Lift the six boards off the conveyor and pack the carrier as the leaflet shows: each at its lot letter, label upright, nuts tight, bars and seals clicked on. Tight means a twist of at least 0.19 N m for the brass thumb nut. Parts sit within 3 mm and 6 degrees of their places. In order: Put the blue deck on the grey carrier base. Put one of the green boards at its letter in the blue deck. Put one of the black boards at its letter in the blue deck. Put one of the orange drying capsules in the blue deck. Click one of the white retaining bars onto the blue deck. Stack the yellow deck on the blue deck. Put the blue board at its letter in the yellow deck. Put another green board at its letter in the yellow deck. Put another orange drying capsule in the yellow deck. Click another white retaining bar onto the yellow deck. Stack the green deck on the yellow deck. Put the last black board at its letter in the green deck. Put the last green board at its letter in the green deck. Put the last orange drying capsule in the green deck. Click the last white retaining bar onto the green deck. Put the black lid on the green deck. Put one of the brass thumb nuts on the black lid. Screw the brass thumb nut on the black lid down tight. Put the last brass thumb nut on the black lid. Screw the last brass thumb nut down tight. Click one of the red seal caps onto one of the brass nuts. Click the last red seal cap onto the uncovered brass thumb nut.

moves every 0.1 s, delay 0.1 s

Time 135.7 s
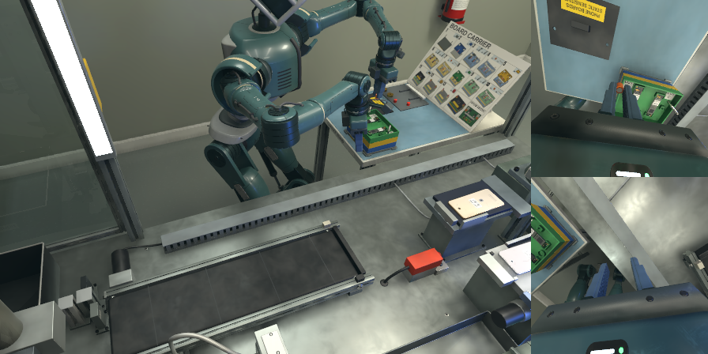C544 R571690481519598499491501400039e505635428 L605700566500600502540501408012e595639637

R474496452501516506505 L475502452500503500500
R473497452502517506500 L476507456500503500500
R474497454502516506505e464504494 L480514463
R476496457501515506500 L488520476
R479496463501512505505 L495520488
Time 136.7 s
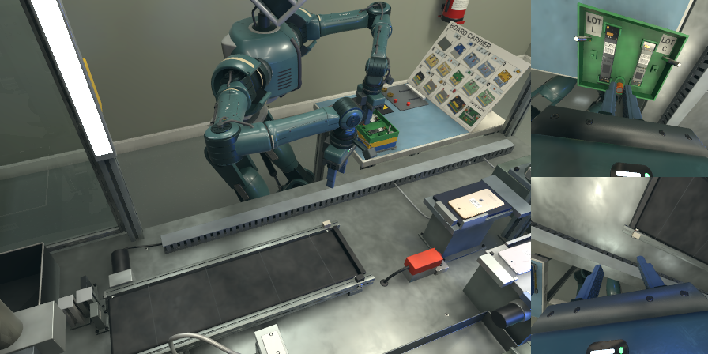C544 R548687441500600500446500416060e475640422 L589709536500600501535501406012e603640609

hold
hold
L500506500
L501512499
L501512499
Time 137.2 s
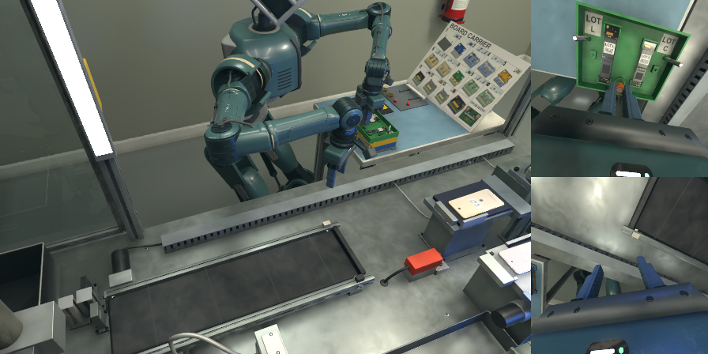C544 R548687441500600500446500416060e475640422 L589711536500600501535501406012e603640608

L500508499
L500506500499500499500
L500506500
hold
hold
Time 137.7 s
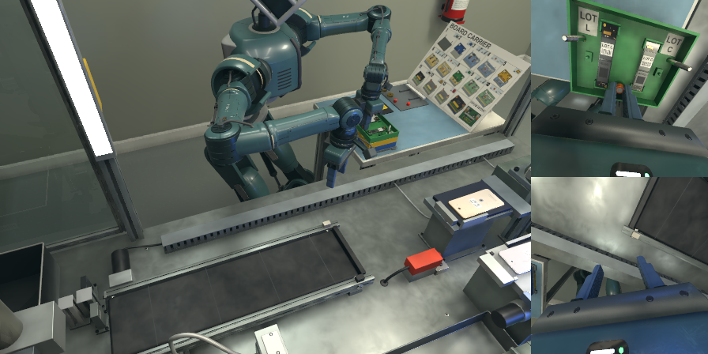C544 R548687441500600500446500416060e475640422 L589715536500600501535500406012e604643608

hold
L500500500500500500510
L500500500500500500508
hold
hold
L500497500
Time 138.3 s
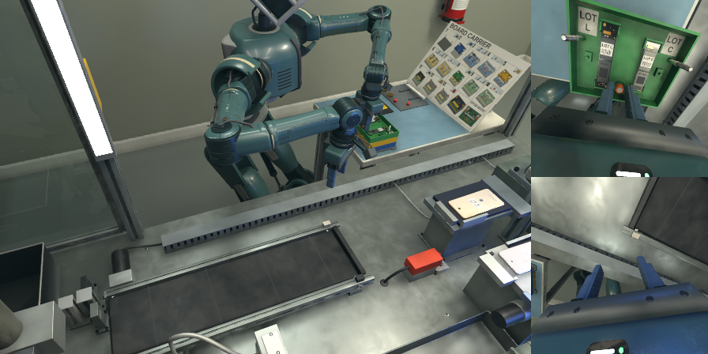C544 R548687441500600500446500416060e475640422 L589715536501600501535500406020e604643608

L500491500
L502482503500499500500
L506474508e497486512
L513472515500495500500e495484519
R500500500 L521478525500488500500
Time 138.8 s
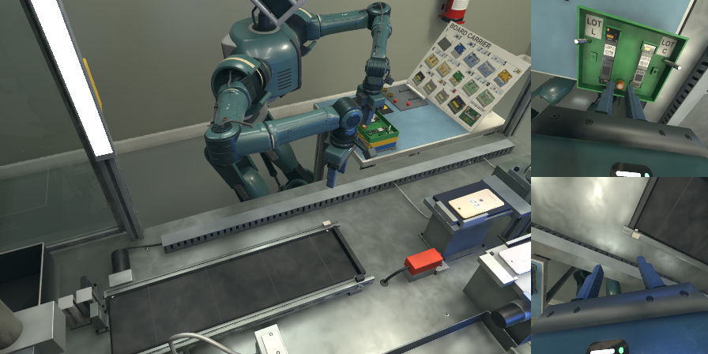C544 R548687441500600500446500416060e475640422 L590708537501600500535500406020e603640610

L528488532500483501500
L531495535500481501500
L531499536500481500500
L531501536500481500500e489503531
L532502537501481500500e488502530
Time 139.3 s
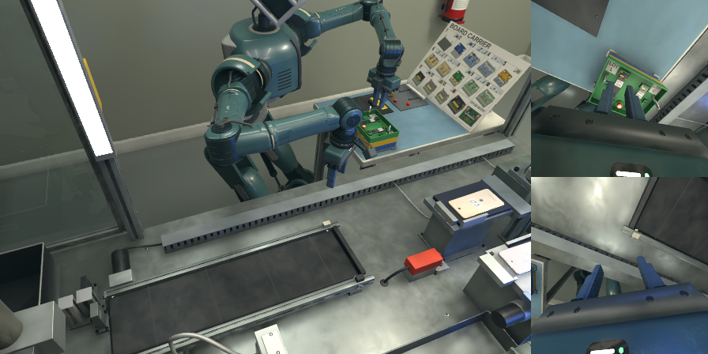C544 R548687441500600500446500416060e475641422 L604701553500600500561500420020e599639628

L532502537500481500500e488503526
L532504536500481500500
L531506535500481500500
L531508535501481500500
L531509536500481499500
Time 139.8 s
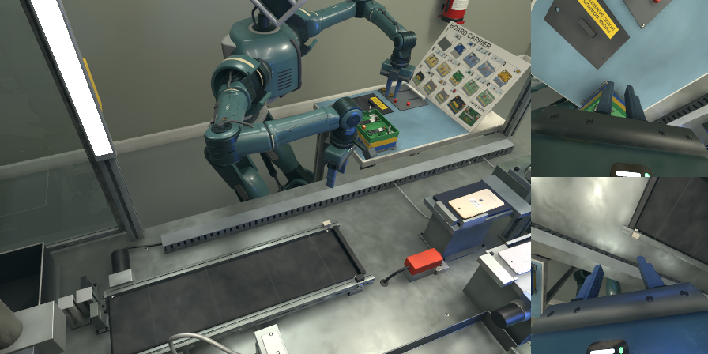C544 R548687441500600500446500416060e475641422 L621703573499600500584501446020e593641642

L531509536500481499500
L531509535500482500500
L532509536500481500500e496502506
L532509536500481500500e497500504
L531508536500481500500
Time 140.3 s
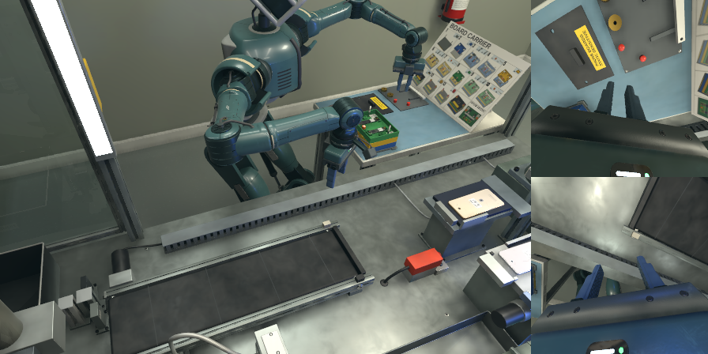C544 R548687441500600500446500416060e475641422 L638708591499600500598501478020e589644648

L531509535500481499500
L531509535500481499500
L530510535500481500500
L529513533500482500500
L526518529501483500500
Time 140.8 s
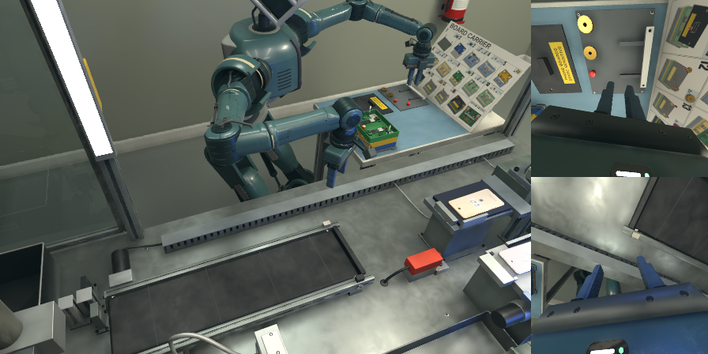C544 R548687441500600500446500416060e475641422 L654713610499600499599501513020e590647647

L520521521501486499500
L511522512500491499500
L505517505500495499500
L502510501
L501505499
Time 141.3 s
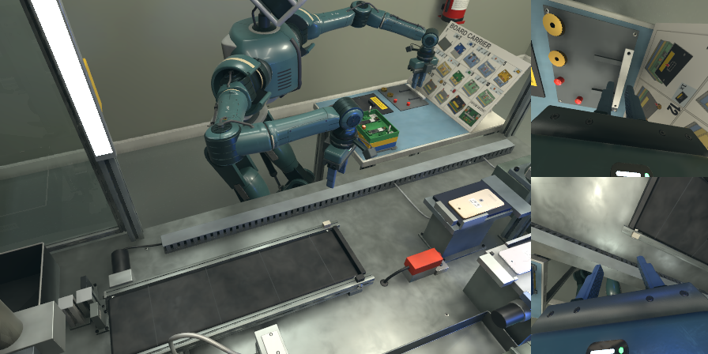C544 R548687441500600500446500416060e475641422 L663723620500600500594500534020e593651643

hold
hold
hold
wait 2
L501506501e502498498
L501512501
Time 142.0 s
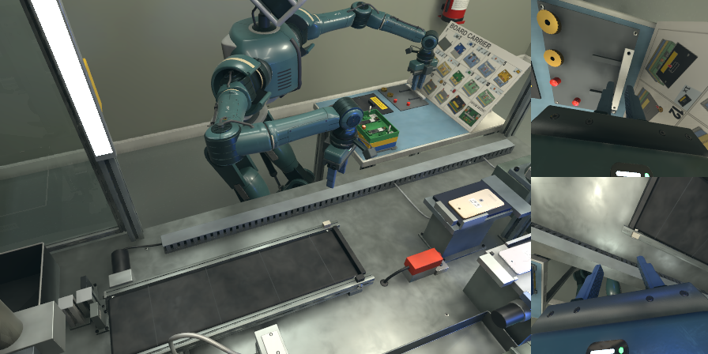C544 R548687441500600500446500416060e475641422 L663724620500600500594500535020e593652642

L501512501
L500509501
L500504500
hold
hold
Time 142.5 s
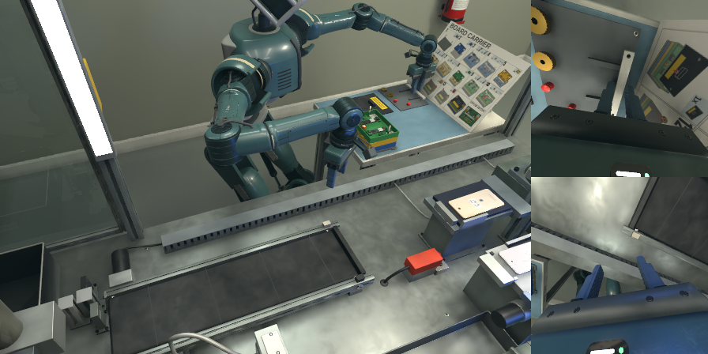C544 R548687441500600500446500416060e475641422 L663729620500600500594500535020e594653641

L500500500500500500479
hold
hold
hold
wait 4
L500494500
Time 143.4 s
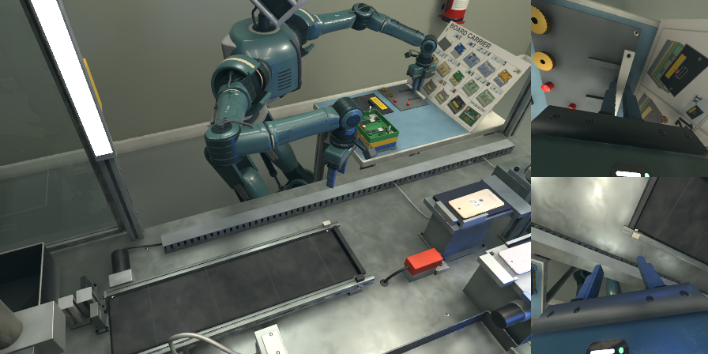C544 R548687441500600500446500416060e475641422 L664729620500600500594500534013e594653641

L500486499
L496475496
L491468490
L483469478
L474473467
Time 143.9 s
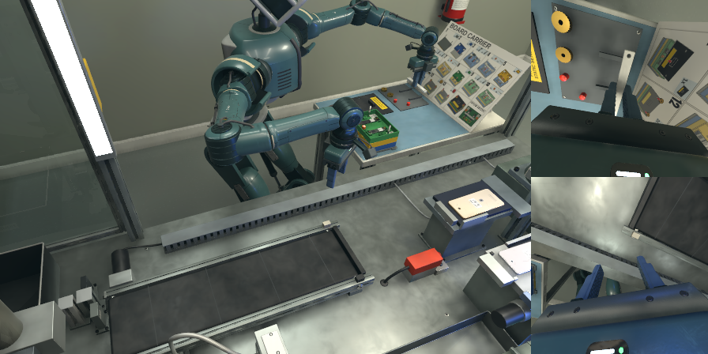C544 R548687441500600500446500416060e475641422 L661718617501600500594499535013e592649644

L468479461e494488508
L467482459500500501500
L466483457
L466484458
L466484458500500501500
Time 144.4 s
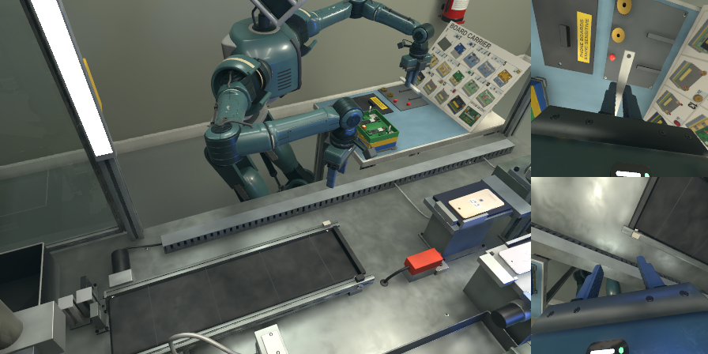C544 R548687441500600500446500416060e475641422 L644707596501600501594499535013e589644648

L466484458e507490488
L466484456e507488487
L466486457
L466491457500500501500
L465495456
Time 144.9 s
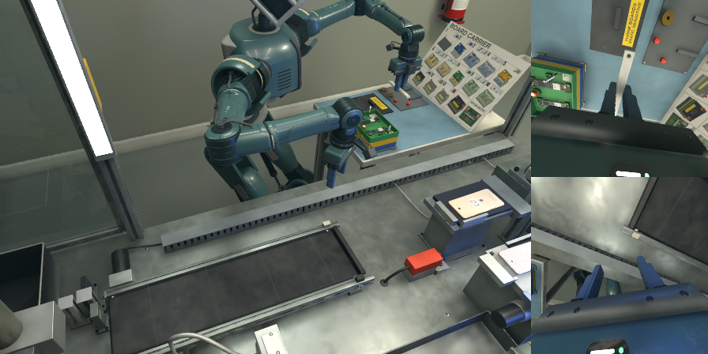C544 R548687441500600500446500416060e475641422 L626699574501600501594499535013e592639642

L465498455e513492471
L466499456e512491469
L465500456e512492465
L465502457e511494463
L470511462e510500464
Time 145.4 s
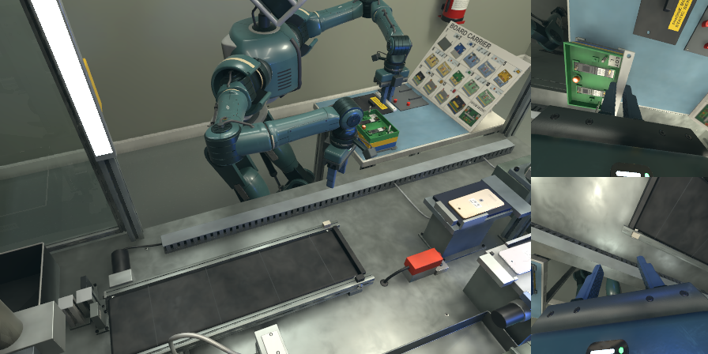C544 R548687441500600499446500416060e475641422 L607698550500600501594499535013e599635627

L476520469e508505468
L486525481
L494523493
L499516499500500500500
L500508500
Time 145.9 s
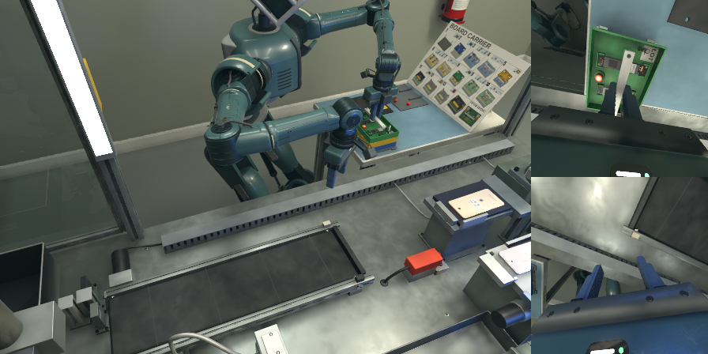C544 R548687441500600500446500416060e475640422 L598708540500600501594500535013e602638613

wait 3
L500500500
hold
hold
L500505500
L500510501
L500511501
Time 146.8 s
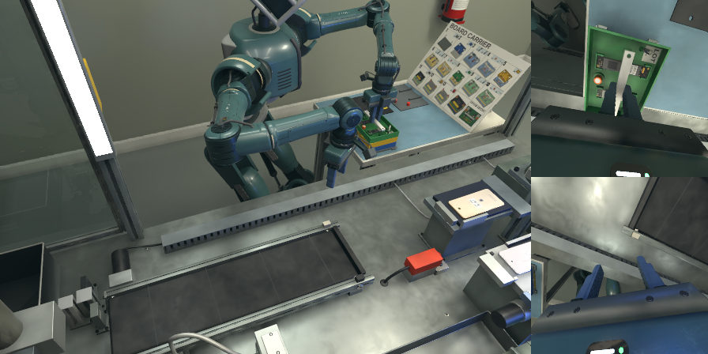C544 R548687441500600500446500416060e475640422 L598711540500600501594499535013e603639612

L500508500499500500500
L500505499
L500504500
L500505500
L500505500
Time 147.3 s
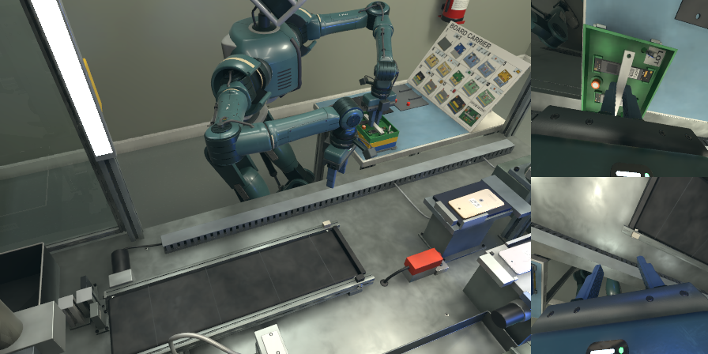C544 R548687441500600500446500416060e475640422 L598715540500600500594500535013e603641613

L500507500
L500509500
L500511500
L500513501
hold
hold
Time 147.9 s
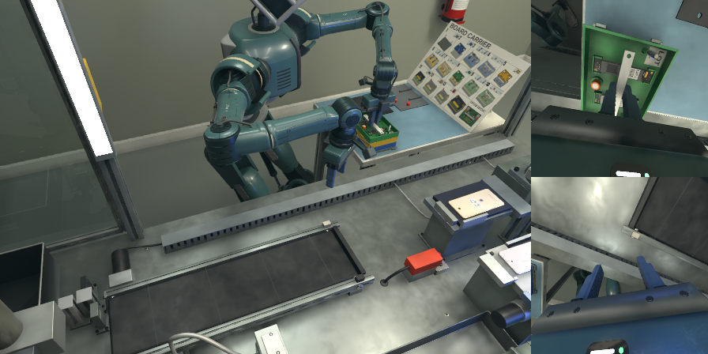C544 R547687441500600499446500416060e475640422 L598715540501600499594499535013e603642613

L500506500
L500501500500500500510
L500500500500500500507
hold
hold
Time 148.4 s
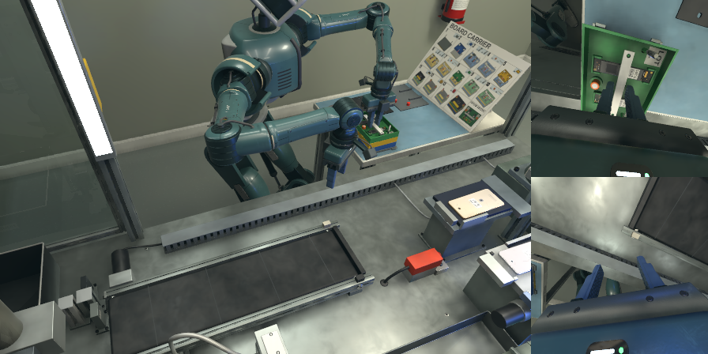C544 R548687441500600500446500416060e475641422 L599715540501600500594499535021e603642613

L500499500
L500495500
L500488501e498490502
L501479505
L502473511
L505474524501500501500
